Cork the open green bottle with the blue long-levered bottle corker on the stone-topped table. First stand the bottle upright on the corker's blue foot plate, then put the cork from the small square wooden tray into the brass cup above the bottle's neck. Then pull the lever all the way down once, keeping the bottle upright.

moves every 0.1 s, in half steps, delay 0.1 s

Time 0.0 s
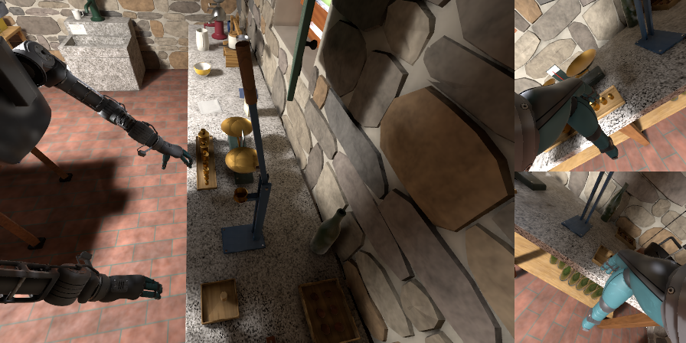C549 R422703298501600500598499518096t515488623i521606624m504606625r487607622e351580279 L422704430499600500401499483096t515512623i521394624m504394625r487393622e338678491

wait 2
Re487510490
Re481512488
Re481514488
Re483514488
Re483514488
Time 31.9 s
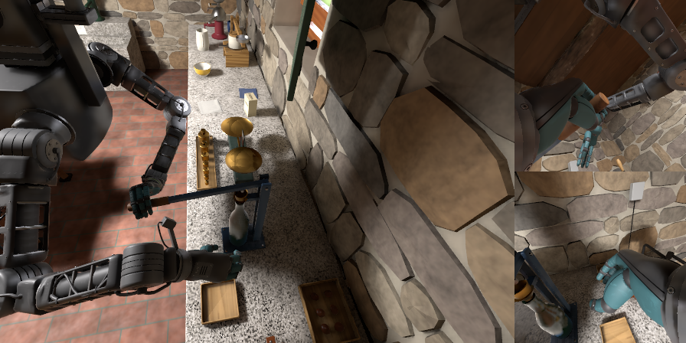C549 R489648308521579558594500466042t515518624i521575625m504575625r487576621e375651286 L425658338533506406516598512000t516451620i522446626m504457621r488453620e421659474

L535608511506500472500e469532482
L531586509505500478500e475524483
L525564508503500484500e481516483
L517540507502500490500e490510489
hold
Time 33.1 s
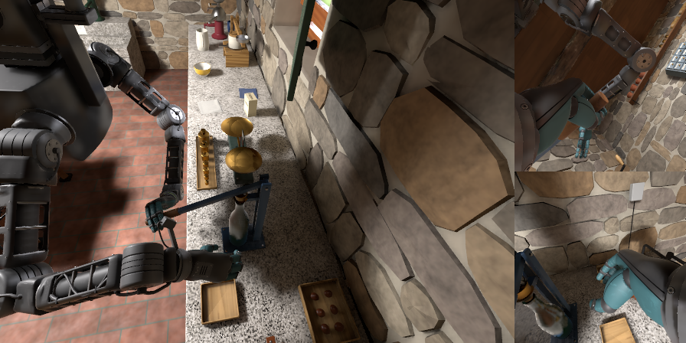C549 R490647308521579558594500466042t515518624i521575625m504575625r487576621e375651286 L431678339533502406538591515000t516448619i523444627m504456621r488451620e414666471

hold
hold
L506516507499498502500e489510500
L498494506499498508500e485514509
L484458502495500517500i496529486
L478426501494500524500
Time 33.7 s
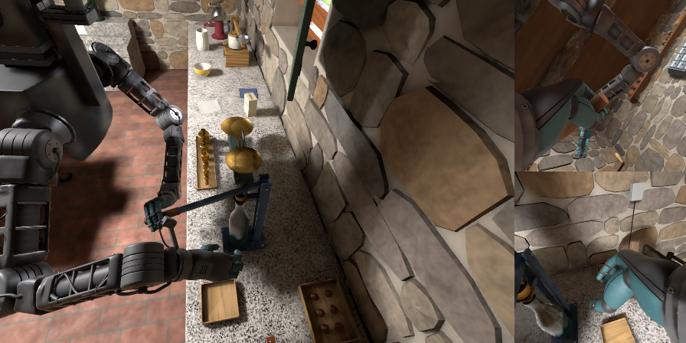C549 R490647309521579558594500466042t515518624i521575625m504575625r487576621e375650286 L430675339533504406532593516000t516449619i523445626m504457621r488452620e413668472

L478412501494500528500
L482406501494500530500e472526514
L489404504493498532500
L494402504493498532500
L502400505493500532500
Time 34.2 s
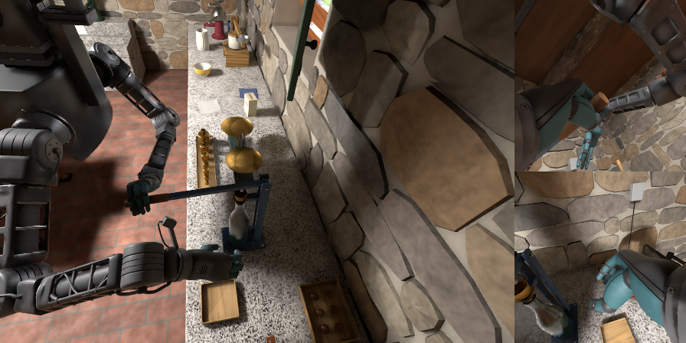C549 R490647308521579558594500466042t515518624i521575625m504575625r487576621e375650286 L424648338532508406505599511000t516449620i522445626m504457621r488452620e406674476

L507406505494500530500e427538462
L510430507494500524500e431532459
L510456507497500516500e440522463
L509464508497500512500e478504480
L511462509495498511500e564474514
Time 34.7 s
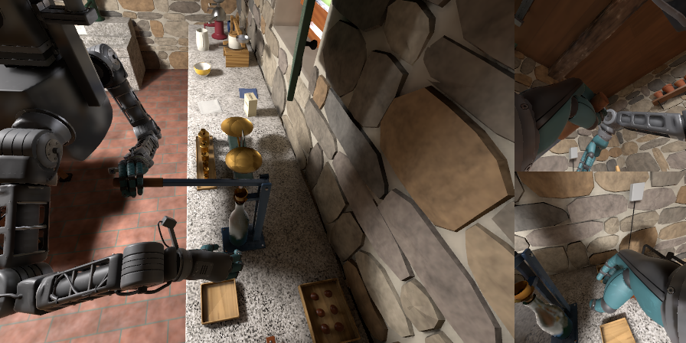C549 R490647309521579558594500466042t515518624i521575625m504575625r487576621e375650286 L424628338529511405485599507000t516449620i522445626m504457621r488452620e386684464

L511458509498498510500t504476485i497525489r500502499e594458523
L518446510497500518500t502488494i498513495m500501499r500501500e594446514
L528422512493500525500t499500500i500501500m500499500r500499500e607422509
L536406511494500530500t500502500i500499499m500497500r500498500e611400505
L543404512495500533500t499504500i500497499m500495500r500496500e599388503
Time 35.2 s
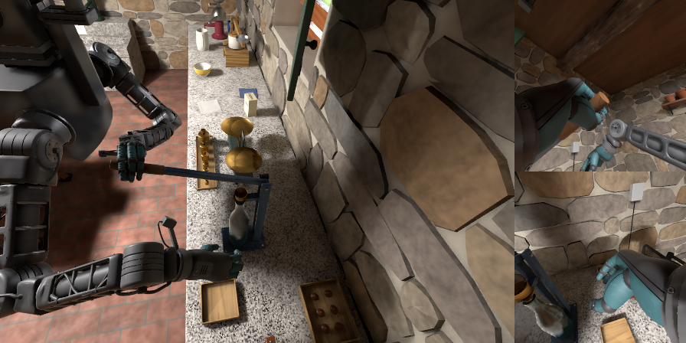C549 R490647309521579558594500466042t515518624i521575625m504575625r487576621e375650286 L429609338527513405467594503000t517450620i522441627m504456621r488450621e410669467

L546408514495500533500t499516502i500489499m499484503r499488500e585382506
L552408511493500532500t498532505i500479498m499471505r499472499e571378507
L556412511492500534500t498535505i498475497m500464503r499466498e558376512
L561414511492500534500i498480496m501479501r501472497e546372515
L564418513495500533500t500513500i497490497m500488500r501491500e534374523
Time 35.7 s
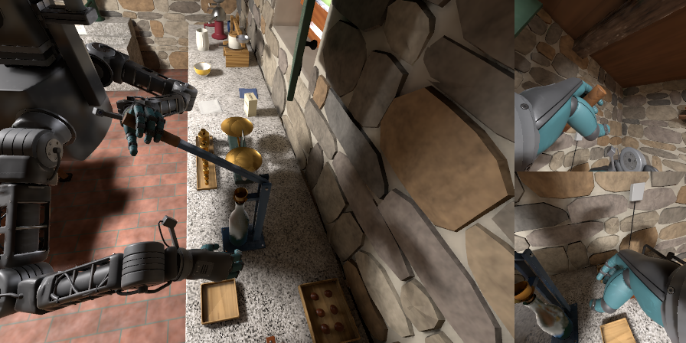C549 R490647309521579558594500466042t515518624i521575625m504575625r487576621e375650286 L443584342523516404440580499048t515481624i522412624m504423625r486417621e433636469

L569420512495498533500t500505500i498498499m500497501r501503501e521372522
Re500500500 L573424512493498532500i499504501r500506502e509374526
L577428514493500532500t500501500i500508502e500394520
L581434513495500531500i500510503e496430509
L584438512495500531500i500511503e494450498
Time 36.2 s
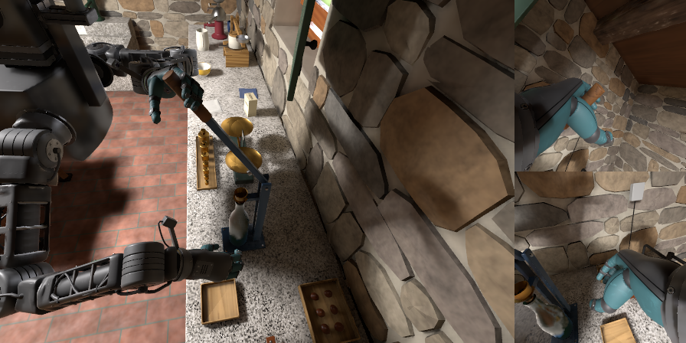C549 R490647309521579558594500466042t515518624i521575625m504575625r487576621e375651286 L464563346518517403419558495062t515489624i519407623m504417626r487416621e438603476

L580448513494500530500i501510502e493454495
L573458512493500525500i501509501e493460497
L566466509495500522500i501508501e490452493
L560470506498500521500i502506501e486448496
L558476508498500519500e483442493
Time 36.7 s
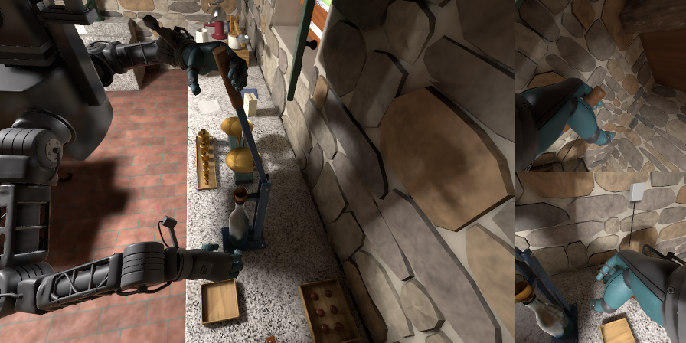C549 R490647309521579558594500466042t515518624i521575625m504575625r487576621e375650286 L485551349514516402407536493057t515489624i520418625m504417626r487416621e436590476

L558480508497500518500e480438491
L550480521497498516500e481448503
L535480541499498513500i501500500e489468521
L514484569i500497500e495486557
L490488589499500502500i500496500e495496587
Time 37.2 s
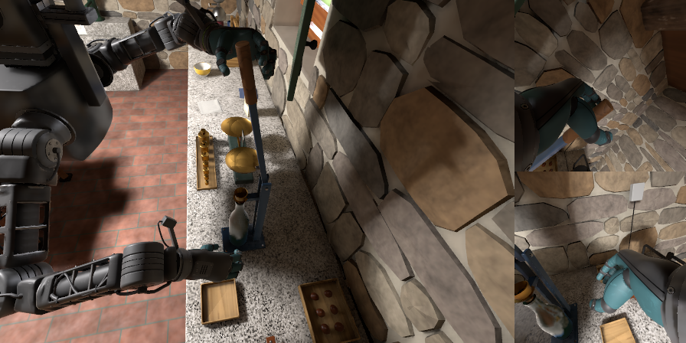C549 R490647309521579558594500466042t515518624i521575625m504575625r487576621e375650286 L497546357512516402403521492056t515489624i522420626m504417626r487416621e432577477

L467496592i499497500e492504599
L451508583e488512597
L450512565
L460508546
L476504525
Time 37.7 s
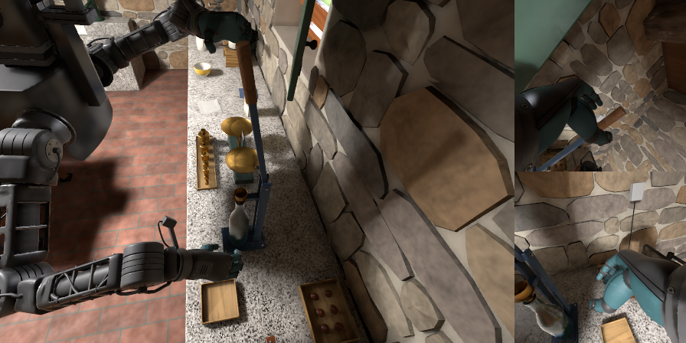C549 R490647309521579558594500466042t515518624i521575625m504575625r487576621e375650286 L488546377512515402403521491057t515489624i521417626m504417626r487416621e429579501

L492504509
hold
hold
hold
L500500500
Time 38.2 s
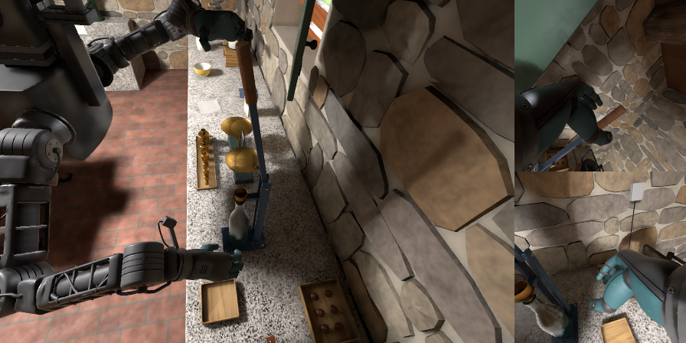C549 R490647309521579558594500466042t515518624i521575625m504575625r487576621e375650286 L485547381512515402403521492057t515489624i521417626m504417626r487416621e428580505

hold
hold
hold
hold
hold
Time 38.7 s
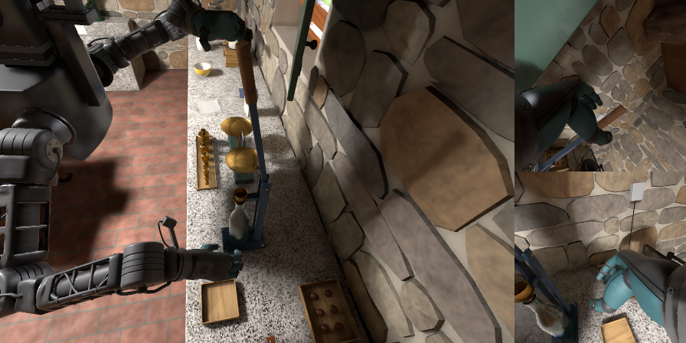C549 R490647309521579558594500466042t515518624i521575625m504575625r487576621e375650286 L485547381512515402403521492057t515489624i521417626m504417626r487416621e428580505

done
